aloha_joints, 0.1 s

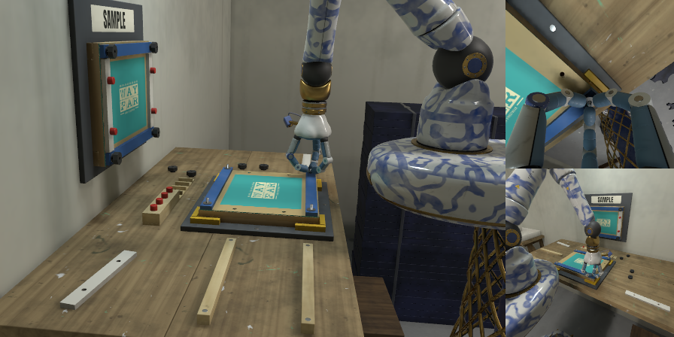R joints -10 40 -42 134 62 29 81, 347 -149 49, -1 0 -100, -96 -28 1, 11, tips 0 -14 132, 12 7 133, -11 6 133. Torso joints 574. Base. Camera 362 1056 384, 10 -96 -27, -99 -12 3
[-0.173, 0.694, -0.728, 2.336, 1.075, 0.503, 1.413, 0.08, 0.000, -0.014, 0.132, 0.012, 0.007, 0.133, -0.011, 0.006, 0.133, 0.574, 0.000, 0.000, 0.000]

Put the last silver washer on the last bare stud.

[-0.169, 0.697, -0.723, 2.335, 1.080, 0.501, 1.409, 0.00, 0.000, -0.013, 0.131, 0.009, 0.005, 0.131, -0.009, 0.006, 0.132, 0.574, 0.000, 0.000, 0.000]
